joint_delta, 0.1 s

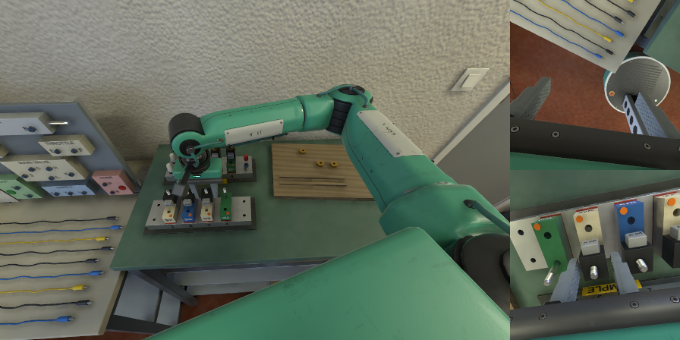R joints 85 21 -89 111 -95 91 106, 475 -5 94, 0 0 -100, 29 96 0, 39. L joints 7 99 17 123 111 -104 37, 383 449 289, 0 0 -100, 0 -100 0, 110. Torso joints 622. Base. Head -20 49. Camera 128 -25 560, 62 -23 -75, -34 -94 0

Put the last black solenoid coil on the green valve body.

R512501512502516511501505 L501499500500500499500500 B500500500
